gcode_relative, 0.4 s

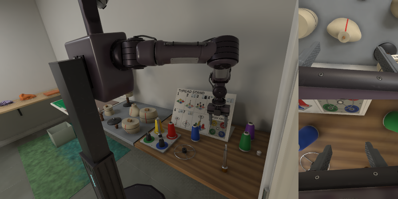R 459 -396 147, 0 1 -100, 18 -98 -1, 66. L 446 422 292, 0 0 -100, 0 100 0, 110. Base. Camera -304 -656 645, 64 67 -37, 68 -72 -14

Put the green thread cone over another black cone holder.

T1 G91 G1 X33.4 Y-102.4 Z-4.2 A-0.1 B0.2 C0.9 S65.6
T2 G91 G1 X0.0 Y-0.3 Z0.1
